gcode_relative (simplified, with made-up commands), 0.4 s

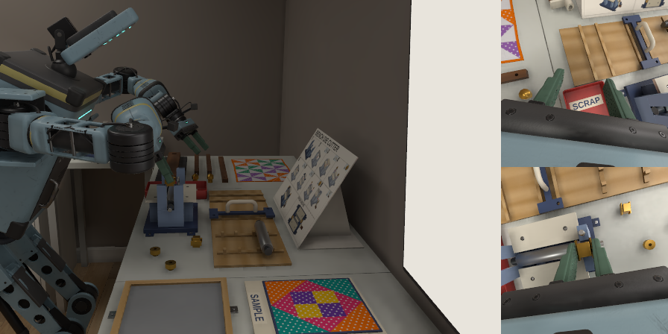R 415 -115 167, 44 -1 -90, -1 -100 1, 23. L 512 242 169, 63 -31 -71, -44 -90 -1, 61. Base. Camera 490 -1409 554, 12 96 -26, 99 -12 2

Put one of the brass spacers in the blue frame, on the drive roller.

T1 G91 G1 X0.6 Y0.0 Z-28.2 A-0.3 B0.3 C0.0 S0.3
